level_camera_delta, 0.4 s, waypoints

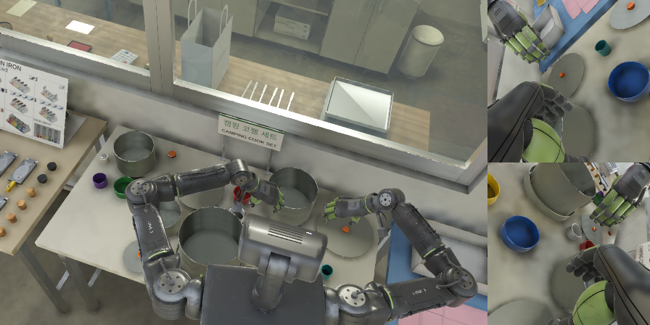R 449 1239 742, 2 98 18, -99 0 10, 70, tips 15 6 125, 21 90 126, 4 92 125, -12 91 122, -27 91 109. L 189 1238 781, 3 98 19, -99 0 17, 65, tips 15 -7 124, 21 -87 126, 4 -87 125, -13 -87 121, -27 -88 109. Base. Camera 1441, 7 78 62, 100 -9 0

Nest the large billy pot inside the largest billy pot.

R490510600500500500481t500515499i500491500m500493500r500494500l500496501 L510510600500500500489t500498500i500502500m500503500r500502500l500501500 B500500500
